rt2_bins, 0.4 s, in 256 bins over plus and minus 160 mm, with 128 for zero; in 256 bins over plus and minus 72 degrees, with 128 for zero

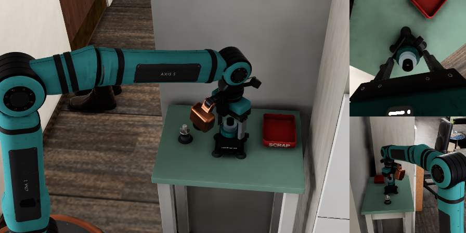R 699 0 79, -1 0 -100, 41 -91 0, 78. Camera 255 -959 1065, 21 72 -66, 94 -32 -6

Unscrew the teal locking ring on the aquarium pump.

0 128 128 128 128 128 128 147
